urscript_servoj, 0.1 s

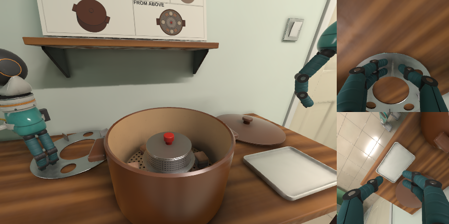R joints 87 100 -80 117 102 -80 -6, 368 -394 196, -1 0 -100, 76 65 0, 42, tips 0 -30 146, 12 29 147, -12 29 147. L joints 74 47 -69 70 -99 79 83, 553 231 24, 0 -1 -100, 70 71 0, 22, tips 0 20 145, 12 -19 146, -12 -19 146. Torso joints 482. Base. Head -14 22. Camera 198 -23 275, 90 -23 -37, -24 -97 0
servoj([1.5207, 1.7443, -1.3987, 2.0353, 1.7885, -1.3987, -0.0988]) # right
rq_move(171) # right
set_thumb([0.000, -0.030, 0.146]) # right
set_index([0.012, 0.029, 0.147]) # right
set_middle([-0.012, 0.029, 0.147]) # right
servoj([1.2834, 0.8173, -1.2111, 1.2272, -1.7242, 1.3793, 1.4564]) # left
rq_move(210) # left
set_thumb([0.000, 0.020, 0.145]) # left
set_index([0.012, -0.019, 0.146]) # left
set_middle([-0.012, -0.019, 0.146]) # left
set_torso([0.482])
set_base([0.000, 0.000, 0.0000])
set_head([-0.2458, 0.3828])

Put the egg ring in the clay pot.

rq_move(170) # right
servoj([1.2790, 0.8130, -1.2126, 1.2221, -1.7275, 1.3728, 1.4542]) # left
set_head([-0.2438, 0.3829])
